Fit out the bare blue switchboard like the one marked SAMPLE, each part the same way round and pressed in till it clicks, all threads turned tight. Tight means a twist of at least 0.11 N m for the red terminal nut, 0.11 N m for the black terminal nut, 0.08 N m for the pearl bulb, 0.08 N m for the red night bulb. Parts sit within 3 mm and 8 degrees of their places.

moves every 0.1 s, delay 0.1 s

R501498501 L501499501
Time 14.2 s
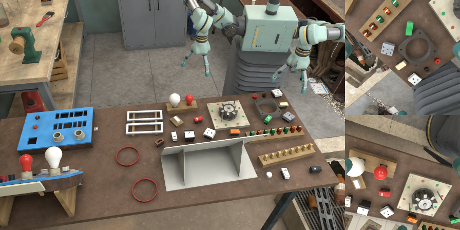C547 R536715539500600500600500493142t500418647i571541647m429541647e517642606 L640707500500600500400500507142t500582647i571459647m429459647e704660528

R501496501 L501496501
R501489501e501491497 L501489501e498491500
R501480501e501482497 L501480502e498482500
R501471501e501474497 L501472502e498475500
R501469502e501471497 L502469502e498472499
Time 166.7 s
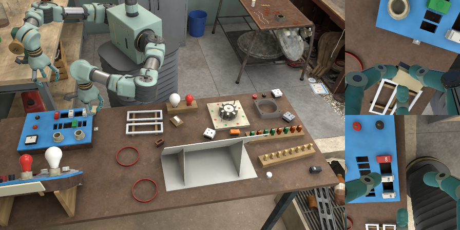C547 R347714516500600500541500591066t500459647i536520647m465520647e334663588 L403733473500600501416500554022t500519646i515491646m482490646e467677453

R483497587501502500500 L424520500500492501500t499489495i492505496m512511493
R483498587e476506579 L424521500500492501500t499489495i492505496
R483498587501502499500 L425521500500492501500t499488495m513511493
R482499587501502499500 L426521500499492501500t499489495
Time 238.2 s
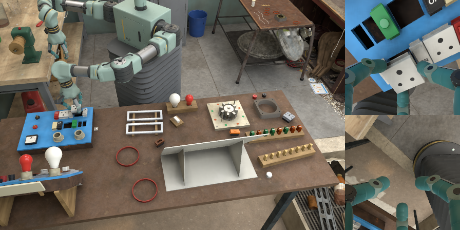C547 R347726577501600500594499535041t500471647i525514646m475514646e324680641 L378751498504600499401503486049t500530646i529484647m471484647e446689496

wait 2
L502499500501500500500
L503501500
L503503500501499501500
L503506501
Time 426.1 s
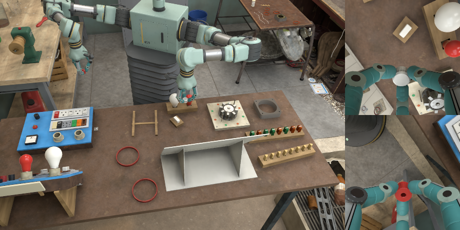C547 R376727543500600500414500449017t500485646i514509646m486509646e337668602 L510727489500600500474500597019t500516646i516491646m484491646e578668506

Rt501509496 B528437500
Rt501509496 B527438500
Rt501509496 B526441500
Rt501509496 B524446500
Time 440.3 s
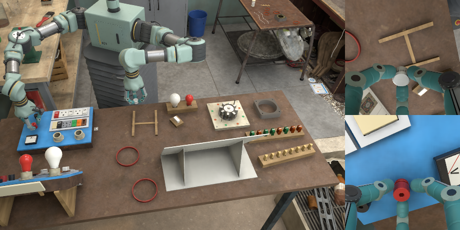C547 R329757474500600500440500420028t500478646i519511646m481511647e317683543 L458727487500600500474500597019t500516646i516490646m484490646e526668504

hold
hold
hold
Rt500504501i496498501m505497500
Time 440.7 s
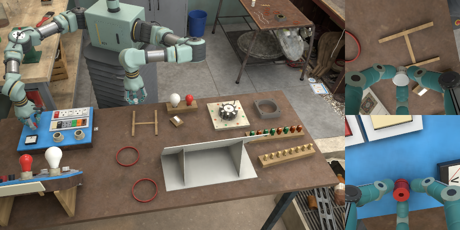C547 R329757474500600500446500416028t500478646i519511646m481511647e317683543 L458727487500600500474500597019t500516646i516490646m484490646e526668504

R500498502500501500500
R500498502500502500500t500504500i496498500
Rt500506500i494497500
R500498502500502500500t500501499i495497499m500499499
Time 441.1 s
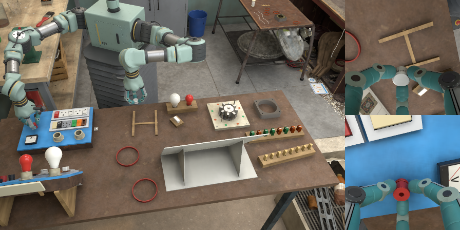C547 R329757474500600500444500417020t500482647i515509647m484510647e317683543 L458727487500600500474500597019t500516646i516490646m484490646e526668504

R500498502500506500500i497498499
R499499502500524500500t500506497i494496496m508495496e501507499
R499499502500546500500t500511496i489494494m513492494
R499499503500565500500t500511495i489494493m514492493
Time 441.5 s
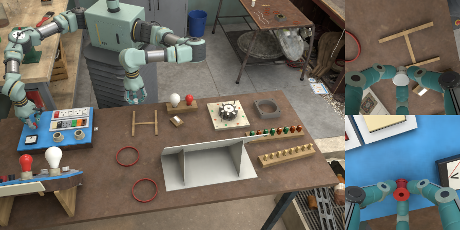C547 R329757474500600500429500429017t500483647i513508647m485510647e317684543 L458727487500600500474500597019t500516646i516490646m484490646e526668504

R499499503500575500500t500510496i488494494m512491494
R499499503499580500500t500511495i488493493
R499498502499581500500t500511495i486492492m513489493
R500498502499582500500t500513494i484491490m515488491
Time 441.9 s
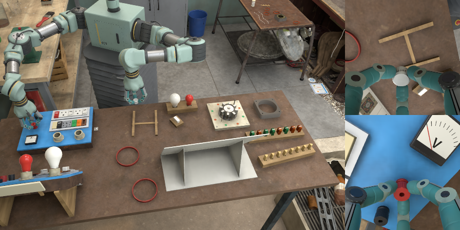C547 R329757474500600500400500503017t500483646i513508647m486510647e316685543 L458727487500600500474500597019t500516646i516490646m484490646e526668504

R500499502500582500500i483491490
R500499502500583500500
R500499502500583500500
R500498502500583500500
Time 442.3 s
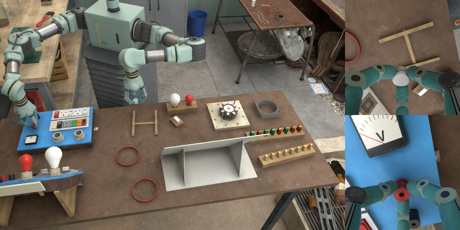C547 R329757474500600500438500578016t500483646i513508646m486509647e316687543 L458727487500600500474500597019t500516646i516490646m484490646e526668504

R500498502499583500500
R500498502499583500500e501512499 Le497500498
R500499501499583500500
R500499501500582500500
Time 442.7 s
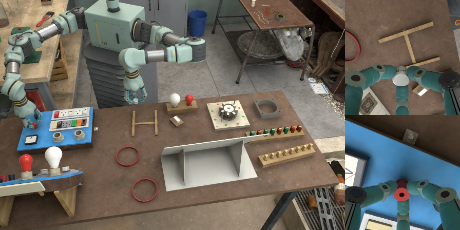C547 R329757475500600500521500598016t500484646i513508646m486510647e315690544 L458727487500600500474500597019t500516646i516490646m484490646e526668504

R500499501500582500500m515487490
R500499501500583500500
R500499501500583500500
R500499501500583500500
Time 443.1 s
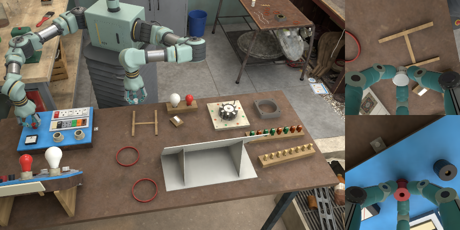C547 R329757475500600500589500546016t500484646i513508646m486509646e315692544 L458727487500600500474500597019t500516646i516490646m484490646e526668504

R499499501500583500500
R499499501500583500500
R499499501500583500500
R499499501500582500500
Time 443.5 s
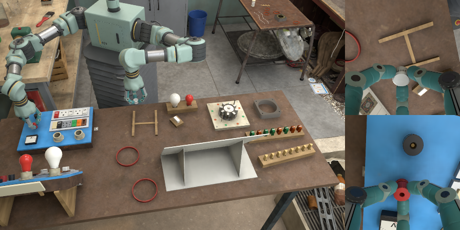C547 R329757475500600500592500461016t500484646i513508646m486509646e315695544 L458727487500600500474500597019t500516646i516490646m484490646e526668504

R499499501500582500500
R499499501500583500500
R499499501500579500500e505515498
R499499502500559500500m514487491
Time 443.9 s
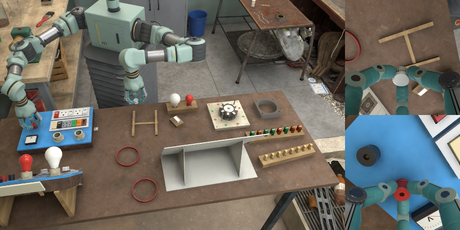C547 R330758474500600500530500405016t500483647i513508646m486509646e316698544 L458727487500600500474500597019t500516646i516490646m484490646e526668504

hold
hold
hold
hold
